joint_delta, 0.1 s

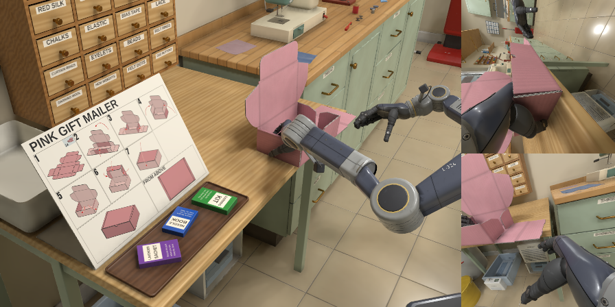R joints 61 10 -33 88 64 -65 -10, 509 -245 771, 25 76 -61, 97 -23 11, 96, tips 15 -10 124, 21 104 125, 4 105 125, -12 104 122, -28 103 103. L joints 30 59 -66 59 87 -48 -103, 682 102 819, 69 -7 -72, 9 100 -1, 25, tips 15 -25 125, 20 -65 125, 4 -66 125, -12 -62 121, -28 -63 109. Torso joints 497. Base. Camera 171 1157 1554, 45 -71 -54, -84 -54 0

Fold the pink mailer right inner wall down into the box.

R462524485473497547525500t500500500m500500500r500500500l500500500 L501479502494502518462499t501498499i501499500m500500500r500500500l500499500 T499 B500500500
